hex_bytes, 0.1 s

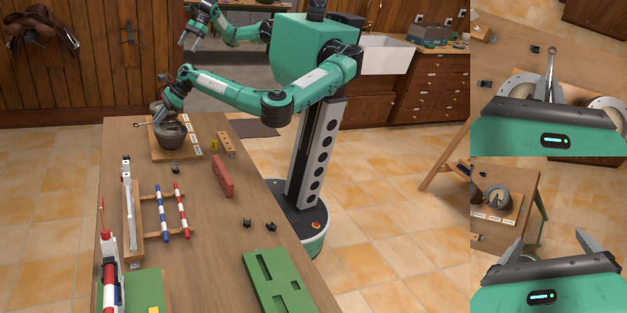R -196 432 1612, -44 82 -36, -63 0 77, 110. L -244 577 1101, -56 78 -26, -42 0 91, 13. Base. Camera 698, 5 55 84, 100 -9 0

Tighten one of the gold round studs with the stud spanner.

80080080080080080000080B83880579C805886FFF800800800
